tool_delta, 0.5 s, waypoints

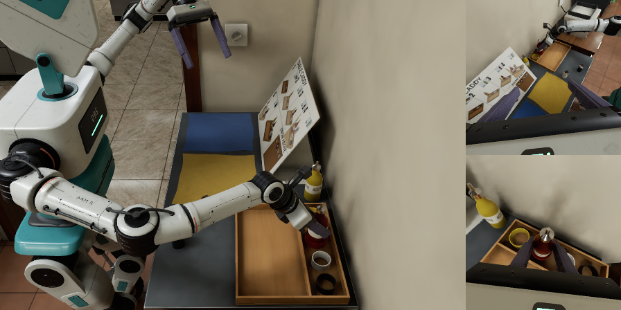R 230 816 722, 60 77 22, 35 0 -94, 49. L -75 498 1097, 38 76 -52, -77 -5 -63, 128. Base. Camera 885, 0 62 79, 100 1 0

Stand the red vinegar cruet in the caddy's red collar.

R497500502500500500510 L500500500 B500500500
